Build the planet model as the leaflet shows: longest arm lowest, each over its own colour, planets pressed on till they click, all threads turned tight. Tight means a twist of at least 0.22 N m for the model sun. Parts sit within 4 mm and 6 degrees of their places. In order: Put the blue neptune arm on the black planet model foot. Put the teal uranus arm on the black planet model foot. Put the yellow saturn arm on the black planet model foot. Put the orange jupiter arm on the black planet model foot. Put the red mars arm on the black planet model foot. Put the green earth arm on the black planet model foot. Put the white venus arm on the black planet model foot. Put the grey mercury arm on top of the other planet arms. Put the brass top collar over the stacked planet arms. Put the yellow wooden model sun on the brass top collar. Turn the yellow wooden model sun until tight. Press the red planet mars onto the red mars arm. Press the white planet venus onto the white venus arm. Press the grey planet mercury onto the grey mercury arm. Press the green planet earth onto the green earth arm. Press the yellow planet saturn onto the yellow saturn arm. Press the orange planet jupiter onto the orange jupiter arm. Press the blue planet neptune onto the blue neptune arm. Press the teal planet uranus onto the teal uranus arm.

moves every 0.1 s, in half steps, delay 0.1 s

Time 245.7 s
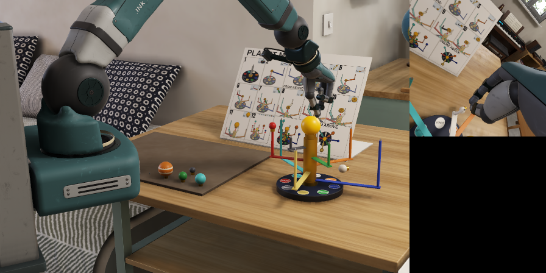C517 R568594610500600500579500562000t511540622i518550622m507545563e490492544

Rt504499502i499504503m499499512
R500498498t503499502
Rt502500502i499500502
Rt501503501i500497500
Rt500504501
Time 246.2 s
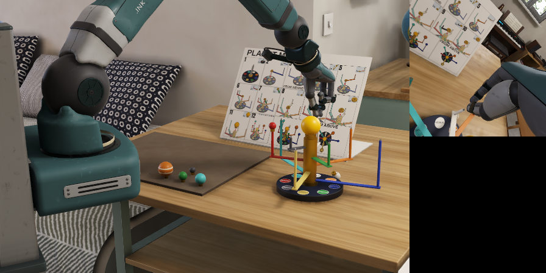C517 R568594610500600500579500562000t515539624i516553626m506544574e490492544

Rt501504499i501496499
Rt501509497i502491497m500500498
Rt501505498i501494498m500500497
Rm500500497
Rm500500497
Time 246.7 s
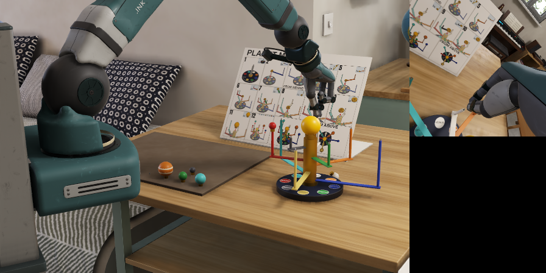C517 R568594610500600500579500562000t515541625i517551626m506544572e490492544

Rm500500497
Rt501504498m500500497
R502502500498498500500i501496499
R508502503486486503500t500499499i500501500m500500501
R516504504471470505500t500491500i499510501m500500504
R521504508463460506500t500486500i498519501m500500505
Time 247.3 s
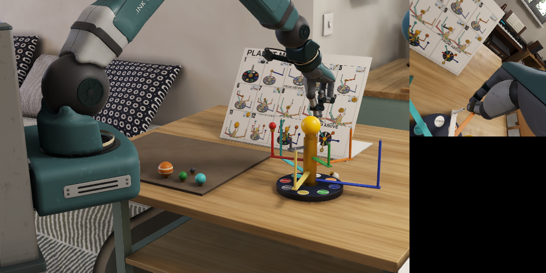C517 R569594610499600493574505567000t515539624i517551626m506544569e492495546

R523504512463454508500t500488500i498515500m500500504
R523504512465452509500i499511499
R523506512467450511500
R521512512469450513500
R519520510471452513500
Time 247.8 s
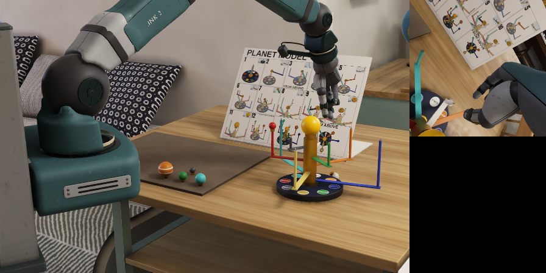C517 R575595611501593463543532584015t515526624i515567626m506544574e500507552

R515540508481464510500
R508556503489480505500
R504564500496492504500
R502564500
R500566500
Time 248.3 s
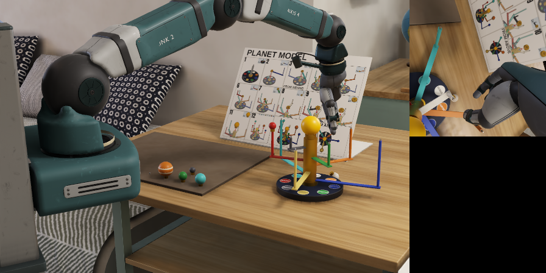C517 R578606612506586450516549586016t515526624i515568626m506544574e507526559

R500562498
R500554498
R502550498
R502546498
R502538498
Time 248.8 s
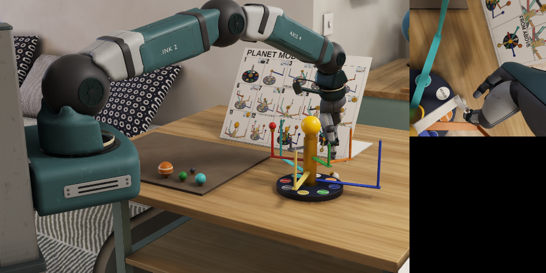C517 R578622612506586450516549586016t515526624i515568626m506544574e509534560

R500524498
hold
hold
hold
R504510496500502500500
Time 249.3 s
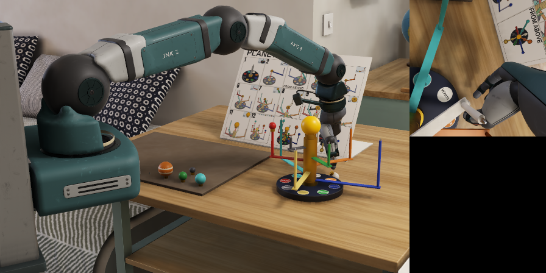C517 R578627612506586450517549586016t515526624i515568626m506544574e509537560

R507522493
R505528492
R505522494
R502514496
hold
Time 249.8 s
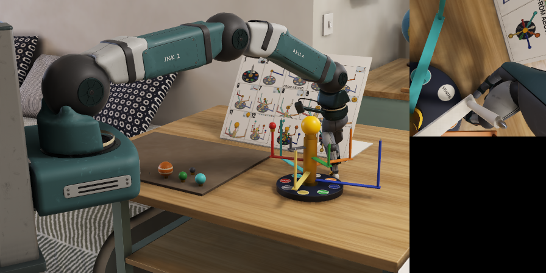C517 R580633610505586450517549586015t515526624i515567626m506544574e510541560

hold
Rt500505500i500494500
hold
Ri500494500
Rt500504500i500494500
Rt500503500i501494500
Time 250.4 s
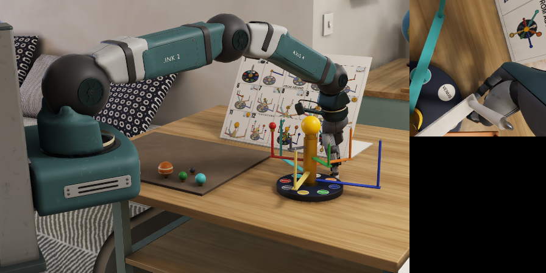C517 R580633610505586450517549586007t515530624i515561626m506544574e510541560

Rt500503500i501494500
Rt500501500i501497499
Rt501504499i501495498m500500498
Rm500500497
R498500500t500506499i500495499
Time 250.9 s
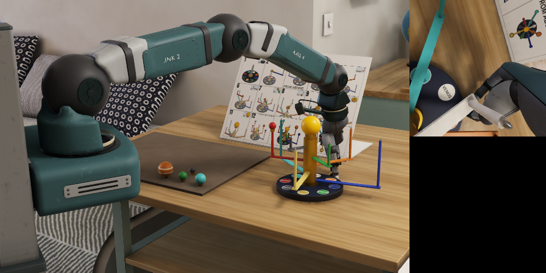C517 R580633610505586450517549586003t515532624i516556625m506544572e510541560

Rm500500497
R498502500m500500497
Rt501505499
Rt502504499
hold
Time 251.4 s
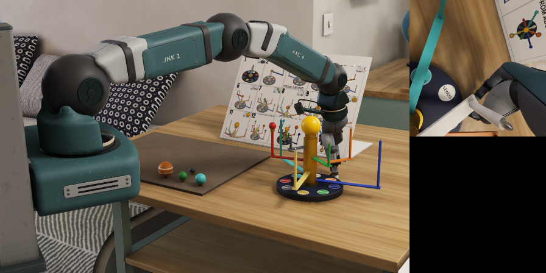C517 R579633610505586450517549586002t515533625i516555626m506544569e510541560

R500502500
R501502506502500498500
R501502512
R501502514502498498500
R501504514502498498500
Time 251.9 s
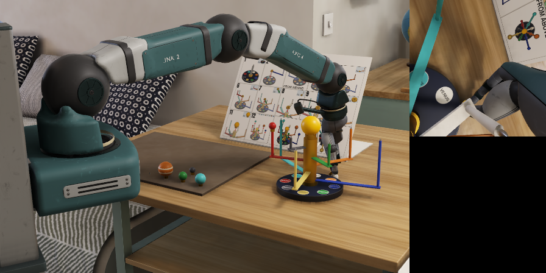C517 R580633612506587451518548586000t515533624i516553625m506544569e510541561

R502504516502498496500t500504499i500497499
R502504516
hold
Ri500499500
R498506502
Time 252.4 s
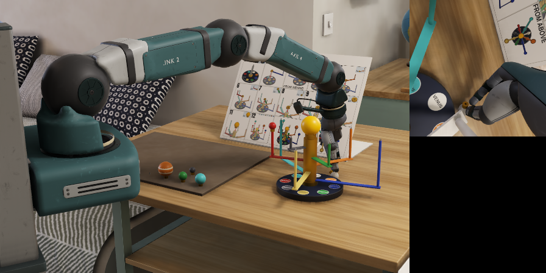C517 R580632615508587452517546587000t514533624i517550624m506544569e510544562

hold
hold
hold
hold
R500496500
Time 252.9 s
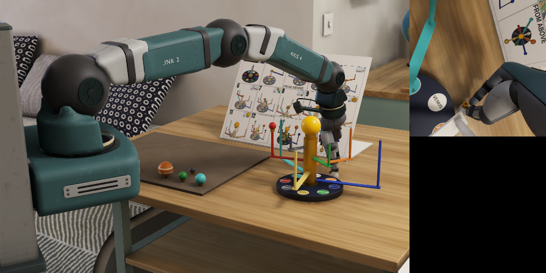C517 R580632615508587452517546587000t513533624i517549625m506544569e509544562

R500490500
R500490500i500499500
Rt501502500
R500498502t501502501i500501501m500500506
Rt500503501
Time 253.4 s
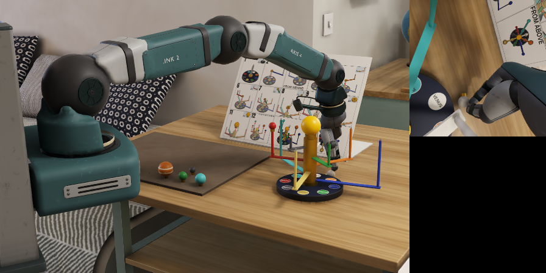C517 R580631615508587452517546587000t515537624i517550625m506544569e509542562

Rt500504500
Rt500496500i499506500
R500496500t500489500i498516500
R500492500500502500500i498515500
R498486500504516500500i499510500
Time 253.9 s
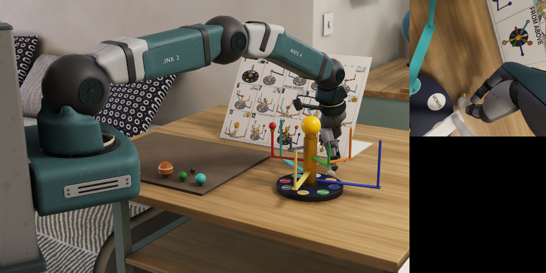C517 R580630615508587452518546587008t515530625i515563626m506544575e509542562

R496484498508532501500
R496490496510542503500i500501500
R498496496510544505500
R498502496510544505500
R501502494510544505500
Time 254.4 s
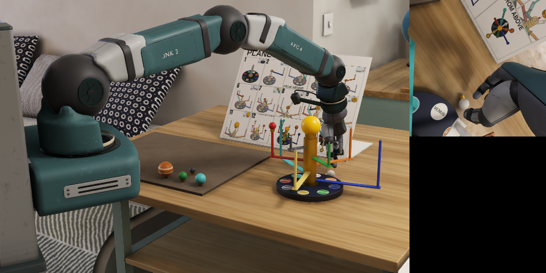C517 R579628615492591459543541580013t515527625i515566626m506544575e509537560

R501502492510544505500
R501504492510542505500
R501508492508534503500
R501510494506524503500
R500512498
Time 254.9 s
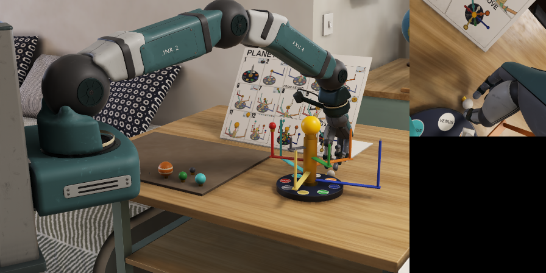C517 R578630613475593472568537563013t515527625i515566626m506544575e510534558

R500516500
R500516500500500500500
R500514498
R500508498
hold
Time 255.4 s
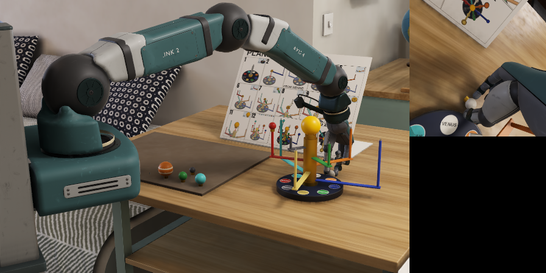C517 R578633613474593474570537561013t515527625i515566625m506544575e510536558

R500502500
hold
Rt500506500i500495500
hold
Ri500495500
Rt500508499i500494500
Rt500508499
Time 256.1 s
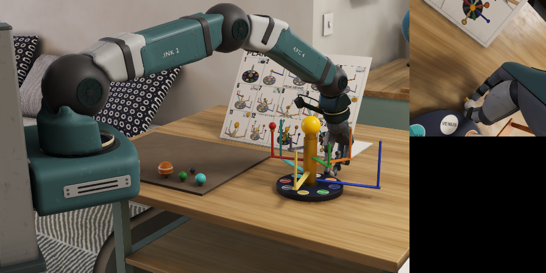C517 R578633613474593473570537561009t515529625i515560626m506544575e510536558

Rt501509499i501494500
Rt501507498i501496498m500500499
Rt501509497i501492497m500500497
hold
Rm500500497
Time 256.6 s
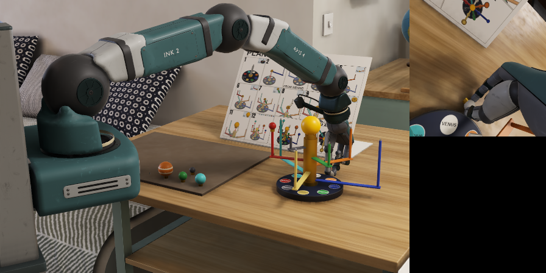C517 R578633613474593473570537561006t515531625i516558626m506544574e510536558

Rm500500497
R500504502
Rm500500497
hold
Rt502509498i501494498m500500497
hold
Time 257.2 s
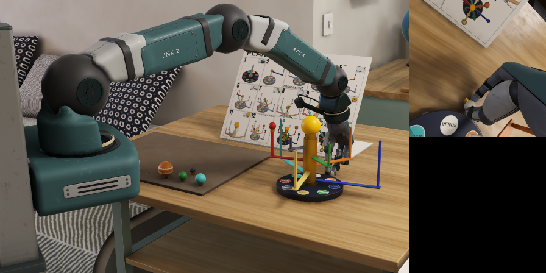C517 R578633613474593474570537561006t514531625i516558625m506544568e510536558

Rm500500497
R500502502
R501498506
R503496510502500498500
R505496515502498496500
R504498518502498496500m500500499
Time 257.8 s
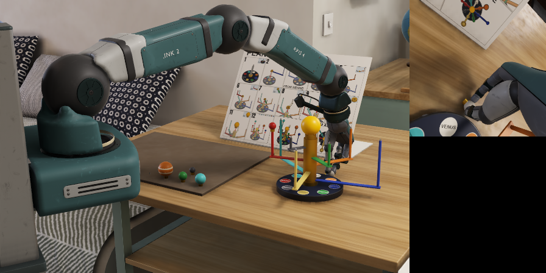C517 R579633614474593474570537562003t515532624i516555625m506544565e510537559

R506500523502498496500
R506500525502498496500t500503499
R506502523505498494500
R506502523t501503499i500499500
R503500514502498496500
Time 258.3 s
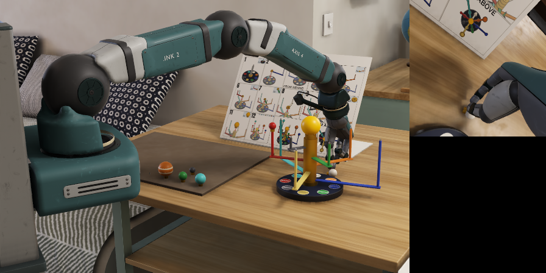C517 R580632620478594476570533564000t515538623i517552624m506544564e510540560

hold
Rt500500502i500500502m500499510
hold
Rt500501502i500498501
Rt500504500
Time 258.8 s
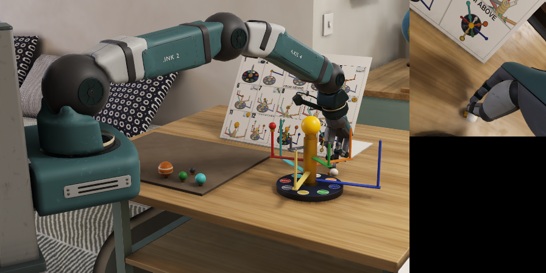C517 R581632622480595477570531565000t515539624i517553626m506543571e510541561

Rt500504499i500495499
Rt501508497i502492497m500500497
Rt501504498i501494498
Rt500504499i500498499m500500497
hold
